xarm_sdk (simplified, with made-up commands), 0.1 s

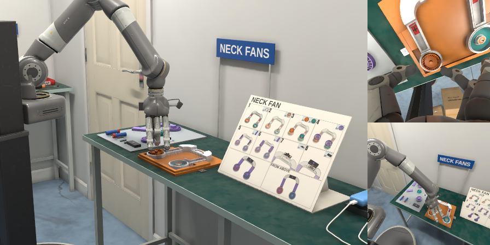R 299 -441 872, 0 0 -100, -68 -73 0, 55, tips 0 -41 163, 30 122 159, 0 38 165, -30 120 161. Camera -985 -1645 1378, 75 62 -24, 64 -77 1
arm.set_servo_cartesian([298.8, -441.2, 871.9, 180.0, 0.0, -42.8])
arm.set_gripper_position(308)
arm.move_thumb(0.0, -40.7, 163.5)
arm.move_index(30.3, 122.2, 158.8)
arm.move_middle(0.0, 37.8, 165.3)
arm.move_ring(-30.3, 120.0, 161.2)

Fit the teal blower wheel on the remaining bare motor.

arm.set_servo_cartesian([327.3, -417.5, 877.8, 180.0, 0.0, -36.8])
arm.set_gripper_position(305)
arm.move_thumb(0.0, -40.4, 163.5)
arm.move_index(30.3, 124.8, 157.1)
arm.move_middle(0.0, 37.6, 165.4)
arm.move_ring(-30.3, 124.1, 157.0)
